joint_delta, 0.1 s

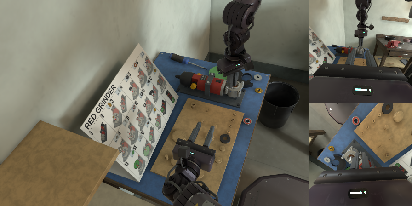R joints 98 36 -123 111 -60 -1 -158, 400 -144 129, -4 4 -100, 64 77 1, 8. L joints 50 69 -95 95 4 64 -131, 409 148 213, 0 -100 0, -100 0 0, 30. Torso joints 849. Base. Camera 268 613 898, 36 -55 -75, -90 -43 -12

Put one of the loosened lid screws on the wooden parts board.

R441439558372508553656498 B500500500
